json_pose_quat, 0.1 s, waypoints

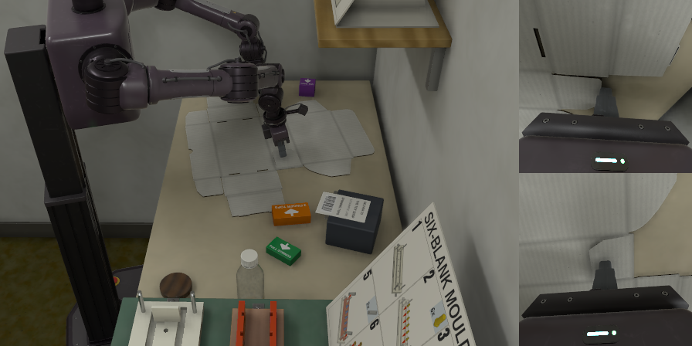R 539 23 24, 17 -2 -99, -6 -100 1, 0. L 557 349 17, 18 4 -98, 5 100 5, 0. Base. Camera 131 -1415 1174, 17 75 -64, 97 -24 -2
{"right": {"position": [0.539, 0.023, 0.024], "rotation": [0.005, 0.996, -0.029, 0.085], "gripper": 0.000}, "left": {"position": [0.557, 0.349, 0.017], "rotation": [0.089, 0.029, 0.995, 0.022], "gripper": 0.000}, "base": [0.000, 0.000, 0.000]}

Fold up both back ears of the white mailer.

{"right": {"position": [0.539, 0.024, 0.013], "rotation": [0.002, 0.996, -0.029, 0.085]}, "left": {"position": [0.558, 0.339, 0.033], "rotation": [0.089, 0.032, 0.995, 0.015]}}
